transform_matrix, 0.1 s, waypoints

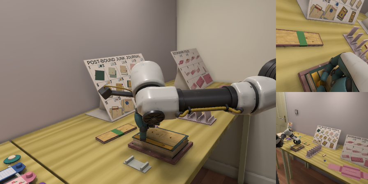R 489 -335 814, 1 1 -100, -12 -99 -1, 3, tips 18 34 106, 19 58 108, 7 45 62, -10 43 56, -22 42 51. Base. Camera 541 181 1092, -8 -97 -25, -99 10 -5
matrix: 0.993 -0.119 0.013 0.489 -0.119 -0.993 0.007 -0.335 0.012 -0.008 -1.000 0.814; gripper: 0.003; thumb: 0.018 0.034 0.106; index: 0.019 0.058 0.108; middle: 0.007 0.045 0.062; ring: -0.010 0.043 0.056; little: -0.022 0.042 0.051
base: 0.000 0.000 0.000

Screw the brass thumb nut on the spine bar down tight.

matrix: 0.717 -0.697 -0.004 0.489 -0.697 -0.717 0.000 -0.333 -0.003 0.003 -1.000 0.814; gripper: 0.000; thumb: 0.018 0.038 0.103; index: 0.021 0.051 0.104; ring: -0.010 0.044 0.056; little: -0.022 0.041 0.051
base: 0.001 0.000 0.000
